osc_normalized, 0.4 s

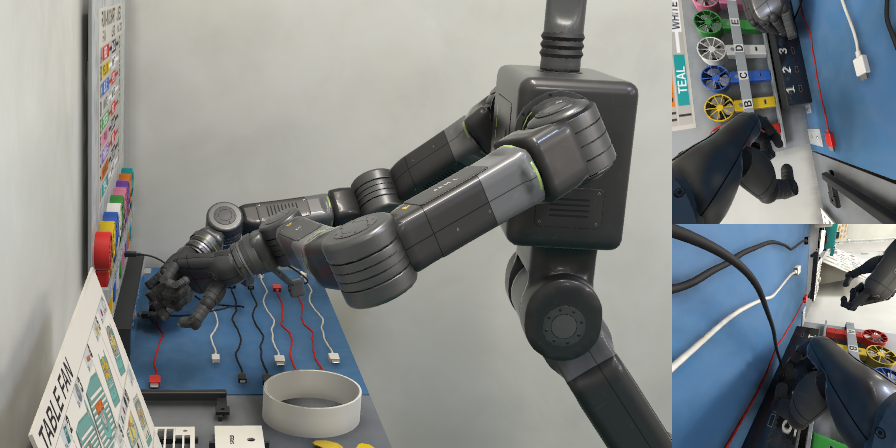R 652 -109 23, 75 15 -64, -22 98 -3, 5, tips 19 33 106, 18 60 108, 6 45 62, -11 43 55, -22 42 50. L 563 139 100, 49 59 -64, -77 64 0, 14, tips 17 -26 107, 17 -68 108, 6 -43 74, -10 -40 66, -22 -39 59. Base. Camera 291 1531 601, 2 -97 -23, -100 -4 6

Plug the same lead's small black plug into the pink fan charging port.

[0.019, 0.001, -0.001, -0.017, -0.006, 0.016, 1.00, -0.007, 0.028, -0.020, 0.006, -0.036, -0.021, 0.000, 0.000, 0.000, 0.000, 0.000, 0.000, 0.000, 0.000, 0.000, -0.002, 0.001, 0.000, 0.000, 0.000, 0.000, 0.70, 0.000, 0.000, 0.000, 0.000, 0.000, 0.000, 0.000, 0.000, 0.000, 0.000, 0.000, 0.000, 0.000, 0.000, 0.000, 0.000, 0.000, 0.000]
